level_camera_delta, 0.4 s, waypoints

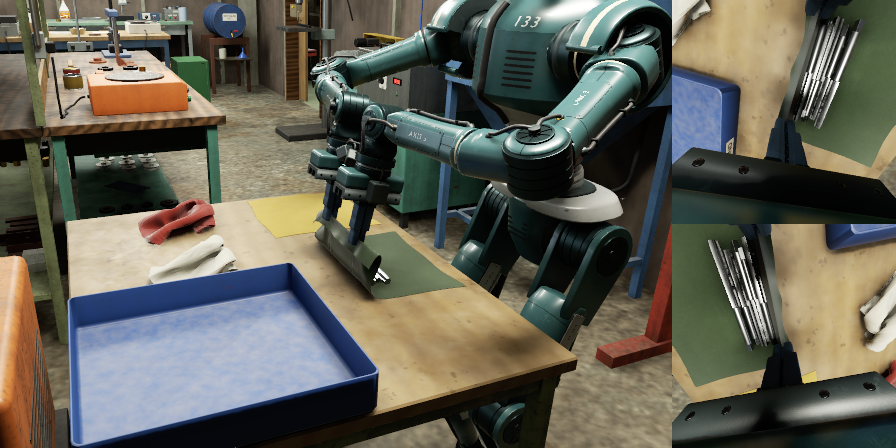R -5 426 1121, -18 98 -8, -90 -20 -40, 2. L 43 424 999, -20 98 -9, 90 22 38, 2. Base. Camera 518, 1 37 93, 100 -2 0

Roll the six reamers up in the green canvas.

R499500500500500500498 L500500499500500500498 B500500500
